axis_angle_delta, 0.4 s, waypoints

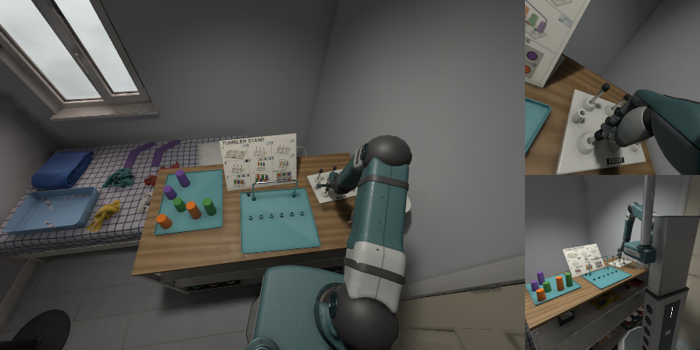R 649 -50 106, 8 0 -100, 99 -12 8, 0, tips 15 41 124, 24 48 125, 6 48 125. Base. Camera 13 188 959, 60 12 -79, 20 -98 0

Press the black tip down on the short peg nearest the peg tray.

position: 0.0 0.0 0.2; rotation: -0.22 -0.85 -0.47 0.9; thumb: 0.1 0.7 -0.2; index: -0.1 -0.1 -0.1; middle: 0.0 -0.1 -0.1
base: 0.0 0.0 0.0
